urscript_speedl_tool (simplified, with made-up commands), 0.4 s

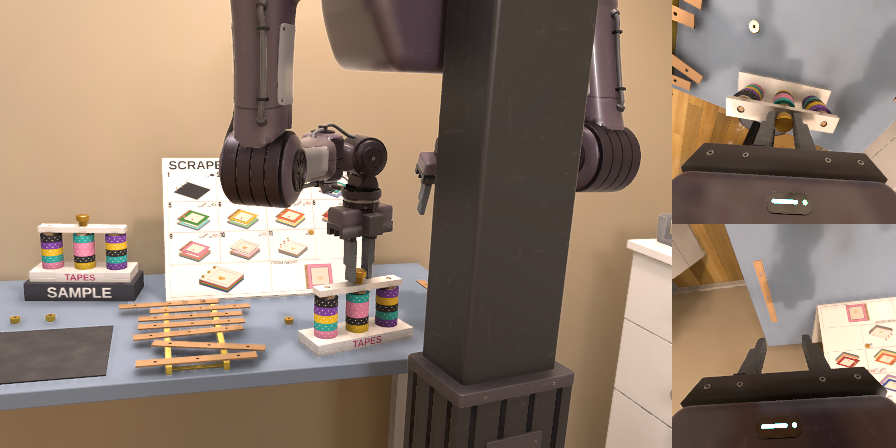R 214 264 1307, -10 91 41, -97 0 -24, 51. L 53 346 1103, 1 100 0, 81 -1 59, 25. Base. Camera 472, 1 23 97, 100 -4 0

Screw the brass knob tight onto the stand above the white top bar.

right: speedl(in_tool([0.000, 0.000, 0.000, 0.00, 0.00, 0.00]), a=5)
right: rq_move(138)
left: speedl(in_tool([-0.001, 0.000, 0.000, 0.00, 0.00, 0.00]), a=5)
left: rq_move(163)
set_base([0.000, 0.000, 0.000])
